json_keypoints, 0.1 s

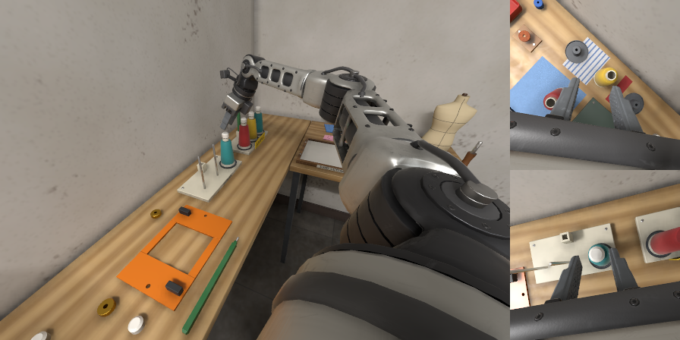R 574 -524 972, 48 13 -87, 26 -97 0, 38. L 366 356 1003, 33 33 -88, 70 -71 0, 42. Base. Head -52 36. Camera 94 -69 1243, 50 -64 -59, -79 -62 0
{"right": {"points": [515.6, -539.3, 1075.8, 566.0, -495.7, 971.9, 581.1, -551.8, 971.9]}, "left": {"points": [326.7, 315.6, 1108.5, 388.3, 333.5, 1002.4, 344.4, 377.7, 1002.7]}, "base": [0.0, 0.0, 0.000], "head": [-0.908, 0.629]}

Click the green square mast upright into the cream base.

{"right": {"points": [511.5, -531.1, 1076.5, 561.4, -489.7, 971.5, 574.5, -546.3, 971.4]}}
